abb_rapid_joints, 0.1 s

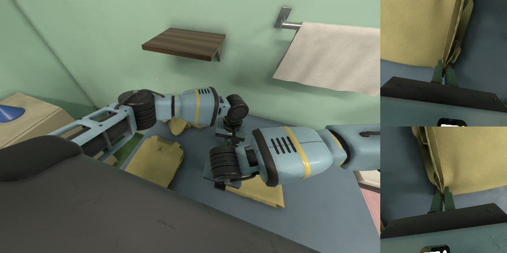R joints 116 10 -115 119 -106 77 111, 345 -36 19, 13 -12 -98, 1 -99 13, 7. L joints 99 7 -88 72 85 -81 -115, 501 -35 19, -13 -13 -98, -1 99 -13, 8. Torso joints 419. Base. Head 20 52. Camera 177 27 520, 58 21 -78, 35 -94 0
T_ROB_R: MoveAbsJ [116.4,10.2,-115.1,119.0,-106.1,77.0,110.9], vmax, fine, tool0;
T_ROB_R: g_MoveTo 6.5;
T_ROB_L: MoveAbsJ [98.8,6.6,-88.2,72.4,84.7,-81.1,-115.0], vmax, fine, tool0;
T_ROB_L: g_MoveTo 7.8;
Set_torso [419.1];
Set_base [0.0,0.0,0.0];
Set_head [20.2,51.6];

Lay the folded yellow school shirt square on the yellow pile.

T_ROB_R: MoveAbsJ [116.2,10.4,-115.4,118.9,-106.2,76.8,110.7], vmax, fine, tool0;
T_ROB_R: g_MoveTo 4.3;
T_ROB_L: MoveAbsJ [98.7,6.5,-88.4,72.1,84.5,-80.9,-115.1], vmax, fine, tool0;
T_ROB_L: g_MoveTo 7.4;
Set_head [20.1,51.5];
